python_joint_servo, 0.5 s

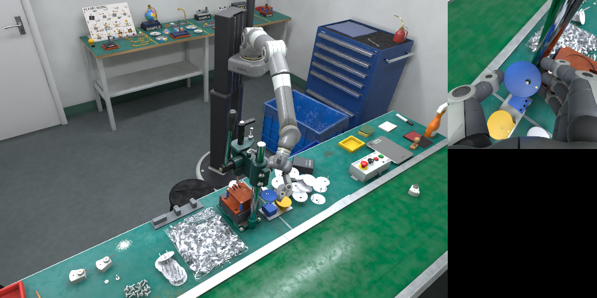R joints 47 73 3 63 99 -32 29, 564 -693 904, 11 -73 -67, -99 -16 1, 68, tips 0 -46 175, 30 40 178, 0 46 178, -30 41 178. Torso joints 889. Base. Camera 923 -1666 1937, -41 67 -62, 84 55 3
arm.servo_j([0.828, 1.281, 0.049, 1.102, 1.722, -0.551, 0.513])
arm.gripper.move(0.068)
arm.move_thumb(0.000, -0.046, 0.175)
arm.move_index(0.030, 0.040, 0.178)
arm.move_middle(0.000, 0.046, 0.178)
arm.move_ring(-0.030, 0.041, 0.178)
torso.move(0.889)
base.move(0.000, 0.000, 0.000)

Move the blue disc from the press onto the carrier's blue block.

arm.servo_j([0.775, 1.335, 0.025, 1.115, 1.698, -0.571, 0.617])
arm.gripper.move(0.053)
arm.move_thumb(0.000, -0.043, 0.175)
arm.move_index(0.030, 0.041, 0.178)
arm.move_middle(0.000, 0.041, 0.178)
